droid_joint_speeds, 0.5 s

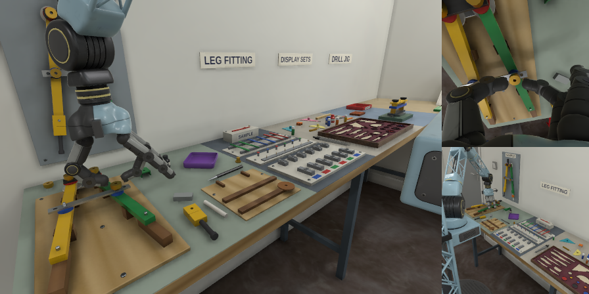R joints -49 45 -20 95 18 45 133, 640 405 67, -1 -3 -100, -36 -93 3, 25, tips 0 -25 157, 30 112 167, 0 23 160, -30 116 164. Torso joints 489. Camera 140 532 297, 71 -63 -33, -67 -74 -4

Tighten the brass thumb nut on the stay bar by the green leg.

[0.34, -0.08, 0.49, 0.06, -0.54, -0.13, -1.53, 0.82, 0.000, 0.000, 0.002, 0.000, 0.020, -0.017, 0.000, 0.002, 0.000, 0.000, 0.015, -0.014, -0.001]
